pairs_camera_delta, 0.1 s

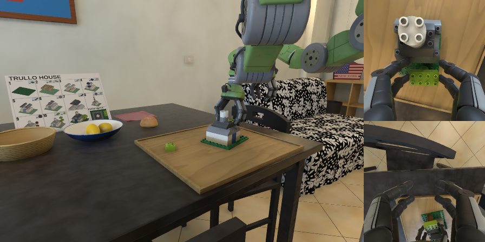R 389 -114 1005, 1 97 25, 54 21 -81, 45, tips 18 -30 146, 18 30 147, -18 30 146, -18 -30 147. L 194 -1 868, -16 98 8, -74 -17 65, 57, tips 19 37 147, 18 -37 147, -18 -37 146, -18 37 147. Base. Camera 303, -1 -97 -26

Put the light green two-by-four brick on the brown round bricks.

R: position x=+0 y=+0 z=+0 grip=-1 thumb thumb_x=+0 thumb_y=+0 thumb_z=+0 index index_x=+0 index_y=+0 index_z=+0 middle middle_x=+0 middle_y=+0 middle_z=+0 ring ring_x=+0 ring_y=+0 ring_z=+0 | L: position x=+0 y=+2 z=+0 rotation rx=-0.1 ry=+0.0 rz=+0.0 grip=+1 thumb thumb_x=+0 thumb_y=+0 thumb_z=+0 index index_x=+0 index_y=+0 index_z=+0 middle middle_x=+0 middle_y=+14 middle_z=-2 ring ring_x=+0 ring_y=-15 ring_z=-2
